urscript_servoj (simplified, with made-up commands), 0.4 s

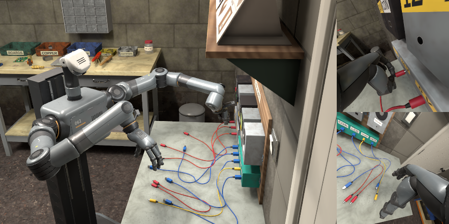R joints 79 58 -48 113 -113 95 -114, 501 -50 202, 0 0 -100, 100 0 0, 96, tips 17 -13 122, 29 106 123, 6 107 125, -18 107 121. L joints 52 91 -55 77 -123 89 -55, 535 614 72, 29 15 -95, 46 -89 0, 0, tips 15 -40 108, 24 -53 109, 6 -44 67, -13 -41 60. Torso joints 566. Base. Camera 1255 -961 1002, -52 73 -45, 82 57 -3
right: servoj([1.3865, 1.0182, -0.8430, 1.9652, -1.9740, 1.6616, -1.9968])
right: rq_move(0)
right: set_thumb([0.017, -0.013, 0.122])
right: set_index([0.029, 0.106, 0.123])
right: set_middle([0.006, 0.107, 0.125])
right: set_ring([-0.018, 0.107, 0.121])
left: servoj([0.9024, 1.5921, -0.9564, 1.3428, -2.1456, 1.5556, -0.9671])
left: rq_move(255)
left: set_thumb([0.015, -0.040, 0.108])
left: set_index([0.024, -0.053, 0.109])
left: set_middle([0.006, -0.044, 0.067])
left: set_ring([-0.013, -0.041, 0.060])
set_torso([0.566])
set_base([0.000, 0.000, 0.0000])

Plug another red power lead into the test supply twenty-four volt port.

right: servoj([1.3862, 1.0201, -0.8421, 1.9648, -1.9728, 1.6610, -1.9986])
left: servoj([0.9312, 1.5363, -0.9567, 1.2705, -2.1782, 1.5533, -0.9979])
left: set_thumb([0.019, -0.052, 0.101])
left: set_index([0.023, -0.041, 0.101])
left: set_middle([0.006, -0.044, 0.068])
set_base([0.000, 0.000, 0.0014])
